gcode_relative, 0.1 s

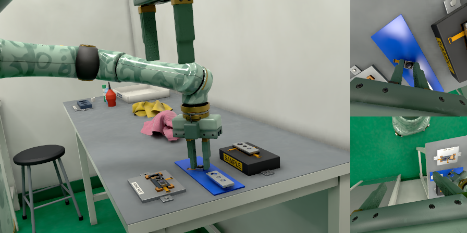R 408 -113 313, 0 0 -100, 0 100 0, 110. L 578 147 20, 0 0 -100, 67 -74 0, 23. Camera 203 -592 344, 39 89 -23, 90 -42 -10

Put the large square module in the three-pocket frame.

T2 G91 G1 X0.5 Y0.0 Z0.3 A0.0 B0.0 C0.0 S14.2
